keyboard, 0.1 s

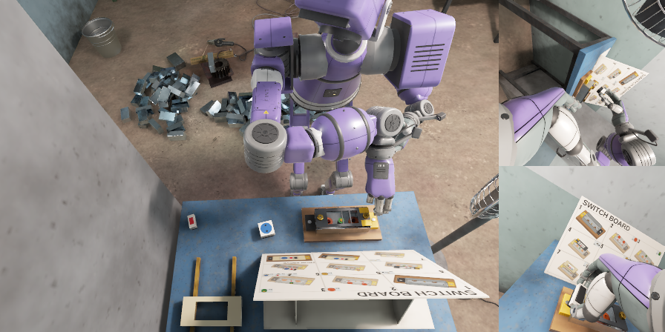R 261 762 321, 8 99 -12, -17 -10 -98, 37, tips 15 19 124, 23 72 125, 6 71 125, -10 41 59. L 348 781 541, -63 -70 -34, 34 -64 69, 96, tips 15 12 123, 21 -106 124, 4 -106 125, -13 -107 122. Base. Camera 1732, -10 86 51, 99 12 0

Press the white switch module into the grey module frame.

R> a17 f2 s6 i2 q3 j2 x15
